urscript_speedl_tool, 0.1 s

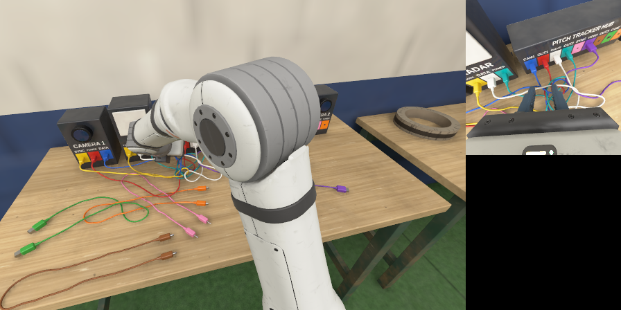R -194 440 581, 4 72 69, 100 0 -6, 33. Base. Head -12 38. Camera 530, 0 61 79, 100 0 0

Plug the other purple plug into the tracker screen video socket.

speedl(in_tool([0.005, 0.269, 0.004, -0.60, -0.03, 0.64]), a=5)
rq_move(179)
set_base([0.000, 0.000, 0.00])
set_head([0.00, 0.00])
